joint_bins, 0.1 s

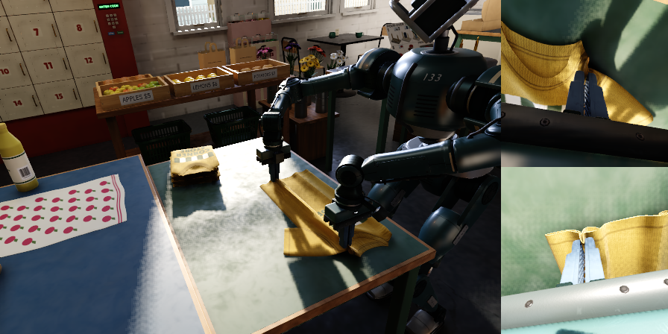R joints 74 41 -83 92 78 -87 -40, 495 -201 33, 0 1 -100, -100 0 0, 4. L joints 96 36 -114 90 -86 70 -37, 500 184 32, 0 1 -100, 100 0 0, 4. Torso joints 288. Base. Camera 966 688 618, -35 -81 -47, -90 43 -7

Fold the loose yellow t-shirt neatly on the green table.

130 131 130 135 130 125 131 13 132 131 129 135 128 131 131 0 128 128 128 128
